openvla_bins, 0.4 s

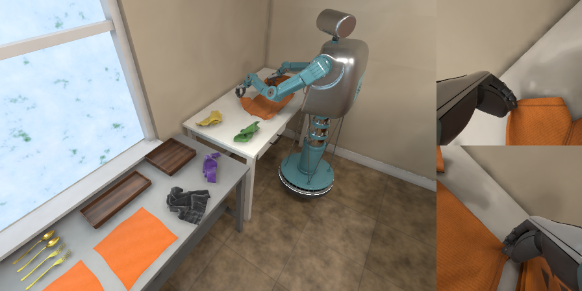R 469 -530 2026, 3 75 66, -80 -38 47, 0, tips 16 44 122, 22 54 125, 5 52 123. L 184 -405 1869, 3 75 66, 79 39 -47, 0, tips 17 -43 123, 21 -55 125, 6 -50 123. Base. Camera 1759, -4 -76 -65

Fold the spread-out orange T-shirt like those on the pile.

127 120 121 131 124 132 0 128 128 128 128 128 128 128 128 128 134 111 106 132 124 132 0 128 128 128 128 128 128 128 128 128 128 128 128
